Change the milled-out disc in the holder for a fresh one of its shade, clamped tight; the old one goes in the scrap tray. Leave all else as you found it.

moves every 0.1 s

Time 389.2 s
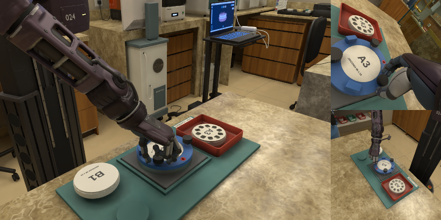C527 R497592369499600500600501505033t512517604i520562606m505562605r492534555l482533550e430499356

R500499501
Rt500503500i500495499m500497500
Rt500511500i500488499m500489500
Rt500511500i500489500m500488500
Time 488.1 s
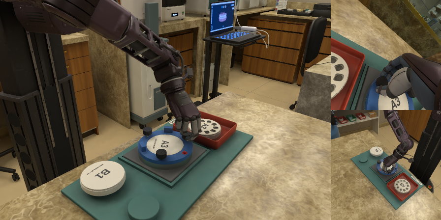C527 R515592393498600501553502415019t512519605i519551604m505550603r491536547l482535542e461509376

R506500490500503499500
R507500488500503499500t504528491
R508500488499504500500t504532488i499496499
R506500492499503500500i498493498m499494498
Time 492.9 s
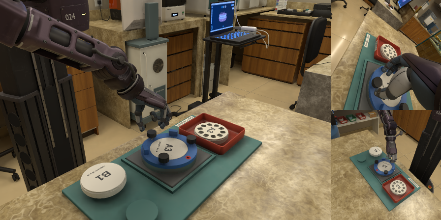C527 R492587395499600499592501539039t513513605i520565605m505565605r492534555l482533550e424505354

R499517502
R499514501
R499508501
hold
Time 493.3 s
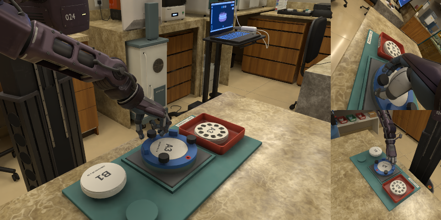C527 R492591395499600499592501538039t513513605i520565605m505565605r492534555l482533550e425510355

R500500501
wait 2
Rt500513500i500488500m500488500
R501499501
Rt500504499i500496500m500497500
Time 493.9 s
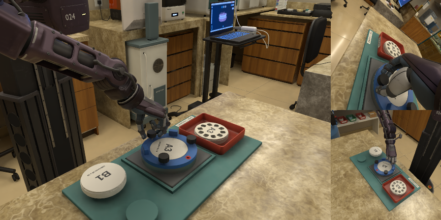C527 R492591395499600499592501538022t513522605i520557606m505556605r492534555l482533550e425510355

R500500501500503500500t501516495i499493498m500494497r500500499l501500499
R500500502500521501500t503529487i498487495m500488494r500500497l501500498
R500500501500541501500t506542476i497479491m499480490
R501499501499553500500t510547467i496475488m499478487l501500498e500530506
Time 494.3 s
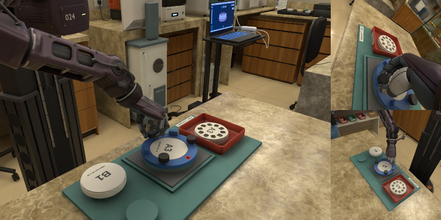C527 R492592395497600500599503511015t510526603i521555605m503552603r492534553l482533548e422517355

R501498501499554499500t511545468i495475488m501480489r500500498l500500498
R503498502499543498500t511542471i494474488m503486493r500500498
R503498502499531499500t510538477i494478491m502488495r500500498l500500498
R503498501500525499500t509532483i494482493m502491496r500500498e517507508
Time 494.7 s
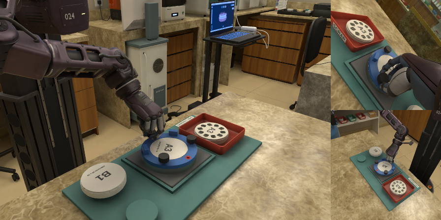C527 R491592395498600500587502451012t509528603i521555605m503549603r492534551l482533546e427525359

R504499502501524500500t509525489i497485495m502494498r500500498l500501498e528490507
R504499505501525500500t506518494i503490498m500499500r500500498e549463510
R504499504500529500500t506511497i502493498m500503501r500501498l500501498e564446520
R504499502499533500500t508507499i500495499e563449530
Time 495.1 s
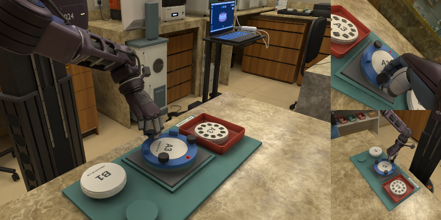C527 R491592395499600502563502423014t508527603i519556605m505551604r492534549l482534544e445514364

R504498501499538501500t509506499m501502501l500501499e552461534
R503498500499546501500t510510497i499493498m501500500r500501499e545471537
R503498500499545500500t511517495i499491498m500496499e533483531
R504498500499529499500t510523491i499489496m499493497
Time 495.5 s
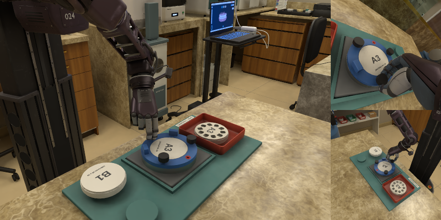C527 R491592395499600502510502400016t509525604i519555605m505552604r492535547l482535543e463502377

Rt511527489i499487495m499492496r499501500
Rt511525490i499487496m500494497
Rm500496498
Rt511522492i498489497m500498500
Rt505510497i499495498m500499499
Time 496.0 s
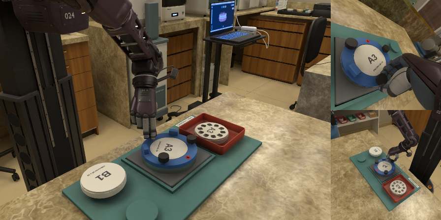C527 R491592395500600502500502400014t509525604i520554605m504550603r491536547l482535543e464502378

Rt500499500i500500499m500500499
Rt500497500i500502500m500502500
Rt501496500i500505500m500504500
Rt504494500i500508500m500509501r500500501l500499502
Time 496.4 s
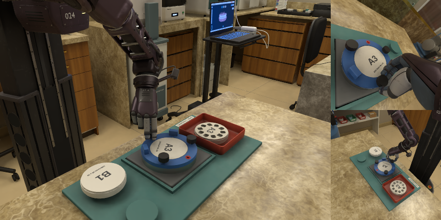C527 R492591395500600501500501400021t507520604i520556605m504552603r491536547l482535543e464502378

Rt506495500i500505500m501510501r501497503l500499503
Rt505496500r500498505l501498503
Rt502499500m501503501r500499503l501499504
R499500501500485500500t501501500r500500502e499492499
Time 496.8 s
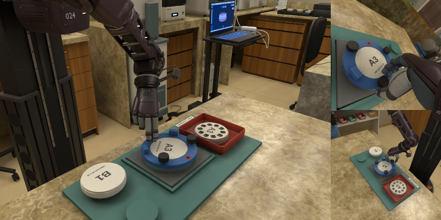C527 R492591395500600501500501400033t513516604i520561605m505562604r491534552l482533547e464501378

R500500501500463500500r500500502l500500503
R499499502500449501500e483492483
R498499502500446501500r500500502e467504469
R499499501500446500500r500500502e454514461
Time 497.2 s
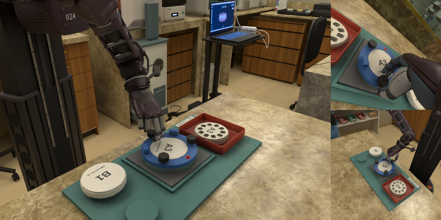C527 R492591395498600501560502420032t513517604i520561605m506561605r492534554l482533549e457499371

R499499501500447499500
R500499501500446499500
R500500502500445500500
R500500501500445500500e456509478
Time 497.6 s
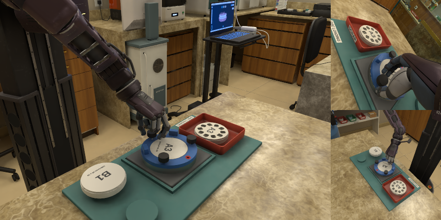C527 R492591395498600499599502486032t513517604i520561605m506561605r492534555l482533550e442498361

R499500500501447500500e461514482
R500498498501462499500e479507491
R502497500501483498500
hold
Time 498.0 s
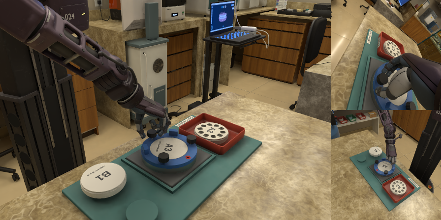C527 R492591395499600499592501539032t513517604i520561605m506561605r492534555l482533550e432502357

R501500501500500500500
hold
hold
Rt500504500i500493500m500496500
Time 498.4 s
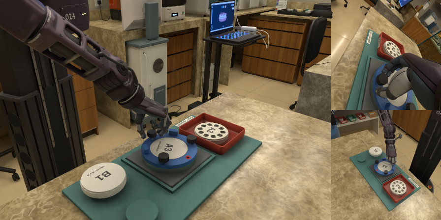C527 R492591395499600499592501539032t513517604i520561605m506561605r492534555l482533550e432502357

R499500502i500491500
Rt500504500i500496500m500496500e496504499
Rt500503500i500501500m500496500
Rt500503500i500502500m500496500
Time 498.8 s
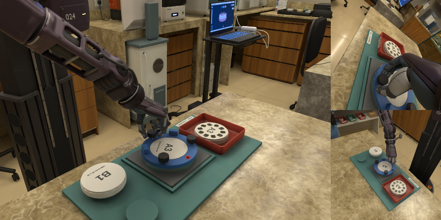C527 R492591395499600499592501539023t513521604i520557605m506557605r492534555l482533550e431503356

Rt500503500m500496500
Rt500504500m499500500
R500499502t501510498i500495499m499495498
Rt502522492i499488497m499489495r500500498l501500498
Rt503525490i498486496m500487494
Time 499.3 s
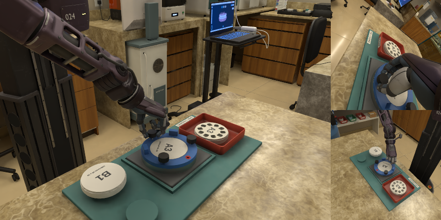C527 R492591395499600499592501539018t513525604i520556605m505554605r492534555l482533549e431503356

R500500502500506500500t504529487i498485495m500486494r500500497
R500500503500525500500t504532484i498483494m500485493l501500498
R500499502500543500500t505534481i498483493m499484492r500500498
R500499501500551500500r500500498l500500498e497532503
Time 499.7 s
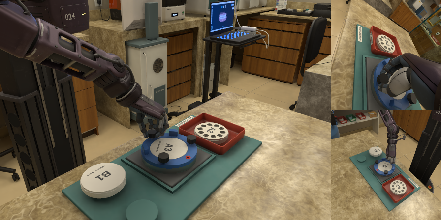C527 R492592395498600500600502508015t510526604i521555605m505553604r492533552l483533547e427511355

R501499501500554500500t508533483r500500498l500500498
R502499501499553499500t507529485i496484494m501487494r500500498e526517512
R502499502500551499500t507527487i497486495m502490495r500500498l500500498e540503517
R502500503500546500500t505524489i497488496m502492496r500501498l500501498e557476523
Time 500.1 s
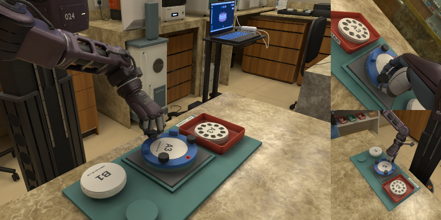C527 R491592395498600502578502438015t511526604i520555605m503551604r492533550l482533545e436518360

R502499502499541500500t505522491i498489497m501494497e564457530
R502499500498542500500t505520492i498489497r500501499e560457537
R502499499499547500500t506522491i498488496m501492497r500501499l500501499e548469539
R502499499499552500500t506524490m501491496e537481535
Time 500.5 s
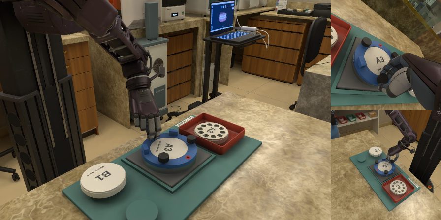C527 R491592396499600502527502404016t511525603i520555605m504552604r492534548l482534543e460503374

R503499499499553500500t506526488i497487495m500490496e527491528
R503498499499544500500t506528488r499501499
R503499499500524500500t506529487i498486495
hold
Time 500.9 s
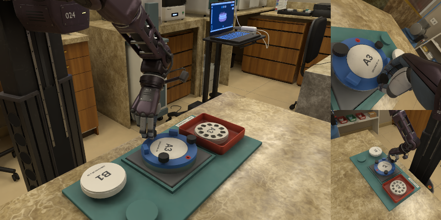C527 R491592396500600502470502405016t511525603i519555604m504552604r491535547l482535543e467501382

Rt507529487r500501500
hold
Rt506523491i497489497m500492497
Rt502509498i499496499m500497499
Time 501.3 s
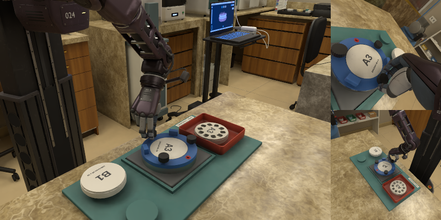C527 R491592396500600502469502405016t511525604i520555605m504552604r491536547l482535542e467501382

Rt500499500i500501500m500501500r500499500
Rt500497500i501503500m500503500
Rt500496500i501505500m500505500
Rt502494500i500506500m501508500r500500502l500499501
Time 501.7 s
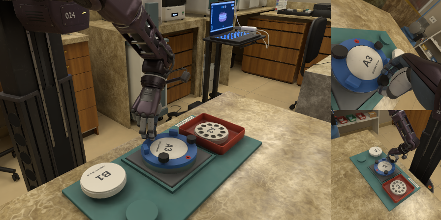C527 R492592395500600502469502405025t510520604i521559605m504556604r492535547l482535542e467501382

Rt503494500i499503500m501508500r500499503l500498504
R499499501t502497501m501505501r500498504l500499503
R499499501500498500500r500499505l501499505
R499499501500481500500i500500501e503487505
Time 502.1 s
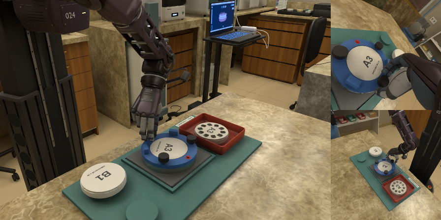C527 R492591395500600502473502404033t513516605i520561605m505562605r492534552l482533547e467501382

R500500501499461500500t500501500r500500503
R499499501499450500500
R499499502500448500500r500500502l500500501e478501474
R499500502501448500500l500500501e464514460
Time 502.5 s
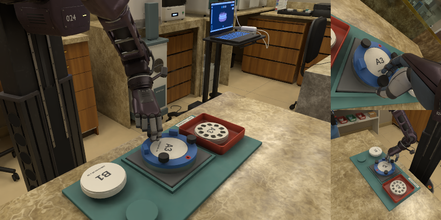C527 R492592395498600501542502409032t513517605i520561606m505562605r492534555l482533549e464497378

R499500501500448500500l500500501e453521455
R499499500500448499500
R500500501500448499500
R501499502500448500500
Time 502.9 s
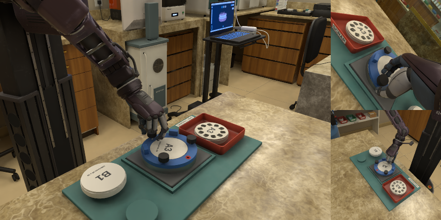C527 R492592395498600500593502463032t513517605i520561606m505562605r492534556l482533550e447500364

R500500501500447500500
R499500499500447500500e456512478
R499500499500450500500e461517482
R501498498501467498500
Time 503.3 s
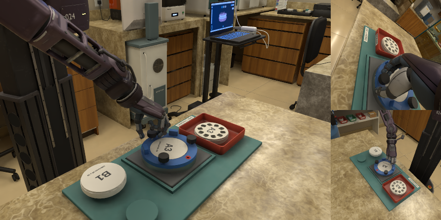C527 R491592395498600499594502534032t513517605i520561606m505562605r492534556l482533550e433501357

R503498500501487498500
R502499502500498500500
hold
hold
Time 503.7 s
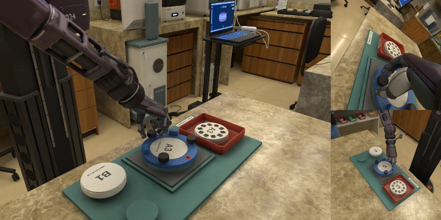C527 R492591395499600499592501539032t513517605i520561606m505562605r492534556l482533550e433501357

Rt500506500i500494500m500495500
R500500500
R500500500i500493500m500495500
Rt500505500i500497500m500495500
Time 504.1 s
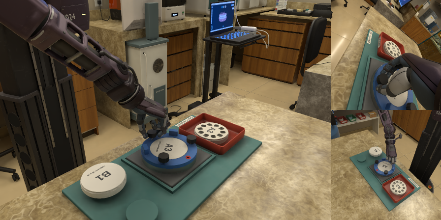C527 R492591395499600499592501539022t513522605i520556606m505557605r492534556l482533550e433501357

Rt500507498i499494498m500497499
Rt503528488i498484494m500488494r500500498l500500499
Rt506541476i496476489m499481489l501500498
Rt506538478m499483491r500500497
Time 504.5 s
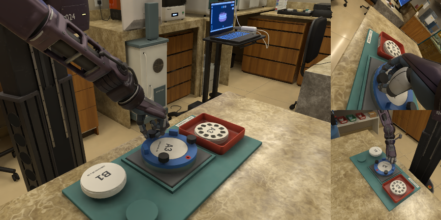C527 R492592394499600499592501538010t510528603i526554605m501547601r492534554l482533549e433501357

R500499503500508500500t506534482i493477491m501488495l501500498
R501498505500527500500t510527486i488481492m503499501r500500498l501500498e477534494
R501498504500543500500t511521490i488483493m503501502r500500498l500500498e479541496
R500498504500551500500t507514495i490490497m502502502r500500498l500500498e496535503
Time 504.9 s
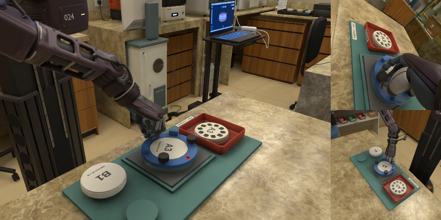C527 R491592394498600500600502496009t511530603i522559606m504543601r492534551l483533546e427511355

R503498504500553499500t501506498i495489497m501508503r500500498l500500498e515525509
R503499505500553499500t500503499i499490498m501508503r500500498e527519513
R503499505500550499500t501502499i499492498m501509503r500500498l500501498e540505517
R503499506501544500500t503501500i499495499m500504502r500501498l500501499e556476523
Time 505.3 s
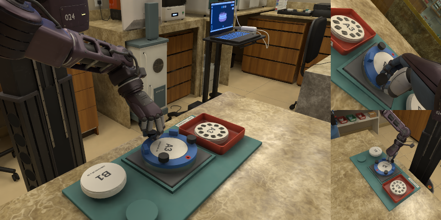C527 R491592395498600501572502430014t505527603i521555606m505552604r492534549l482533544e437518360

R502499504500540500500t505502500m500499500r500501499l500501500e562458530
R502498501499540500500t506508499i499494499m500497499r500502500e557458536
R502498501499546500500t508517495i499491497m500494497l500501500e547470538
R502498501499551500500t508520493i499490497m500494497r499501499e537482534
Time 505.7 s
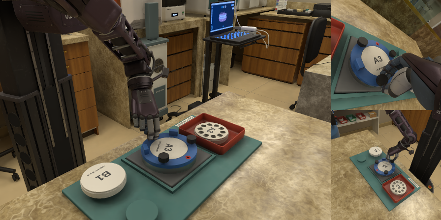C527 R491592395499600502518502402012t504527603i521554606m505551603r492535549l482534544e460503374

R502499501499553500500t508518494m500494498l500501499
R502498501499544500500t508515496i499492498m500496499
R503498500500524500500t509514496r500501499
R503498500t509511498i499494499m499497500
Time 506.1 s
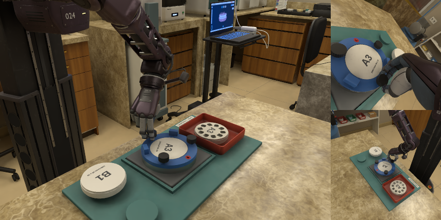C527 R491592395499600502469502405011t503528602i522552605m505550604r491536547l482535543e467502382

Rt509507499i498496499m499499500
Rt510505500i498495499m501500500
Rt508504500i498496499m501500500
Rt503502500i500498500
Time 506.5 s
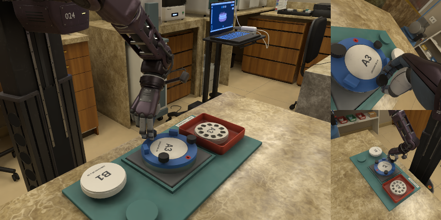C527 R491592395499600502469502405014t503526603i521553606m505551604r491536547l482535543e467502382

Rt499500500i501501500m499500500
Rt499498500i501503500m499503500
Rt500496499i501505499m499505500
Rt506491500i500509499m500511500r500500502l500499503
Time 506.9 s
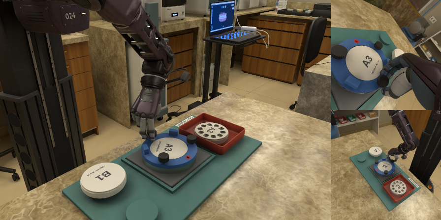C527 R492592395500600502469502405021t501523603i522557606m504555604r491536547l482535543e467501382

Rt511491501i499507500m501508501r500498505
Rt510494501i498504500r500499503l500499502
R499499501499498500500t506499501r500498504l501498503
R499499501499481500500r500499504l501499503e506484509
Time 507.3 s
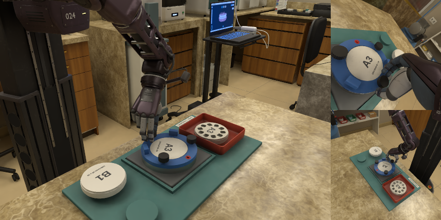C527 R492592395500600501473501404033t512516604i520562605m505562605r492534552l482533547e467501382

R500500501500461500500l501499503
R500499502500450500500
R499499502500448500500r500500501l500500501e478502473
R498500501500448500500e464515460
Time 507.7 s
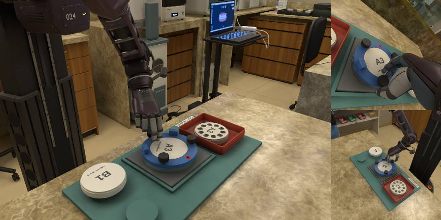C527 R492591395498600501543502410033t512517604i520562605m505562605r492534555l482532549e464496379

R499500500501449499500e452519454
R500500501501448499500
R500498501500447499500
R500499502499447500500
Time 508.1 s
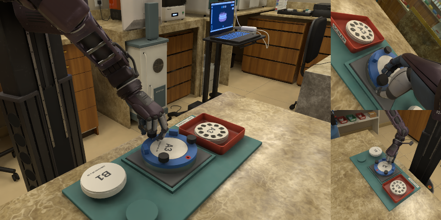C527 R492592395498600500593502464033t512517604i520562605m505562605r492534555l482533550e448499364

R500499501500448500500
R500500499500448500500e454515477
R499500499500450500500e459519481
R500499498501467498500
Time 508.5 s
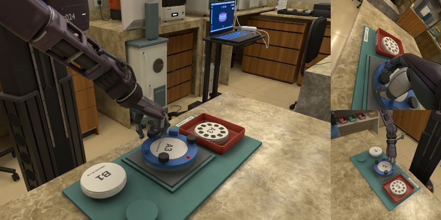C527 R491592395498600499594502534033t512517604i520562605m505562605r492534555l482533550e433501357

R503498500501487498500
hold
hold
hold
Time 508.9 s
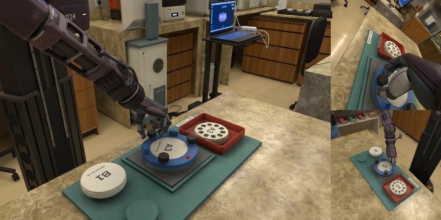C527 R492592395499600499592501539033t512517604i520562605m505562605r492534555l482533550e433501357

hold
Rt500504500i500495500m500495500
Rt500505500
R500499502i500495500m500495500
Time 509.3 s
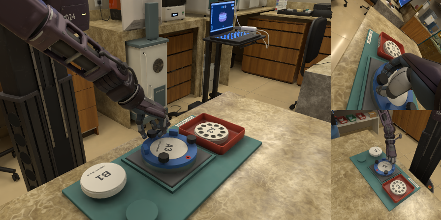C527 R492592395499600499592501539025t512520604i520558605m505557605r492534555l482533550e433501357

Rt500504500i500495500m500495500
Rt500504500i500495500m500496500
Rt500504500i500499500
Rt501507498i499495498m500496498
Rt503526490i498485495m499487494r500500498l500501499
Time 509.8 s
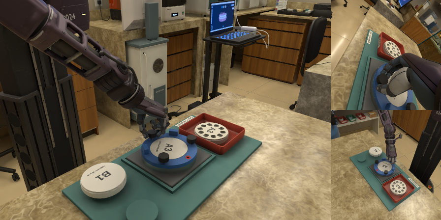C527 R492591395499600499592501539019t513524604i520556605m505554605r492534555l482533550e433501357

R499500502500502500500t506539478i497477490m499480489l501500498
R500500503500518500500t506539478r500500497l501500498
R500500503500536500500t506536480i495478491m501484492l501500498e477540495
R499499503500548500500t508532484i492481492m503492497r500500498l501500498
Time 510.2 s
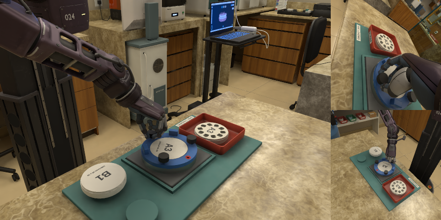C527 R491592395498600500600502506008t507529602i525554605m501545601r492534552l483533547e428508356

R500498502500552500500t511525488i491484494m504497499r500500498l500500498
R502499502500553499500t510517494i493485495m504499500r500500498l500500498e522520511
R503499503500553499500t508511497i493487496m502502501r500500498l500500498e535511515
R503499506500548500500t507507498i496489497m501505502r500500498e552489521
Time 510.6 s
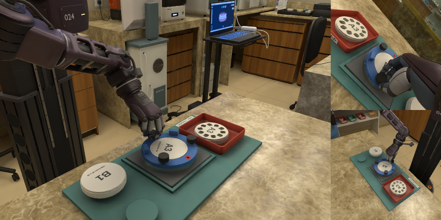C527 R491592394498600501577502436012t510527603i521556606m505546603r492534550l482533545e434518359

R504499506500543500500t507505499i497492498m501507503r500501498l500501498e563464528
R504499504499540500500t506503499i498493498l500501499e562457535
R505499502499544500500t506502500i499494499l500501500e553464538
R505499501499550500500t506504499i498493498r500501500e542476537
